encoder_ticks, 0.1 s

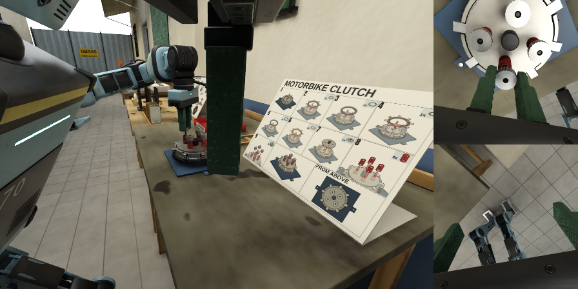R joints 159 64 -90 111 -61 115 -107, 398 -338 253, 0 0 -100, -35 -94 0, 110. L joints 134 58 -84 120 104 -101 29, 430 261 115, -1 0 -100, -57 -82 0, 24. Torso joints 334. Base. Camera 389 -398 307, 21 91 -36, 98 -22 1
3863,2782,1020,3308,1351,3352,834,110,3569,2709,1092,3418,3230,904,2382,24,334,0,0,2048

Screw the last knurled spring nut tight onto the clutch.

3860,2784,1018,3312,1349,3349,834,110,3586,2711,1065,3419,3232,920,2697,10,337,0,0,2048
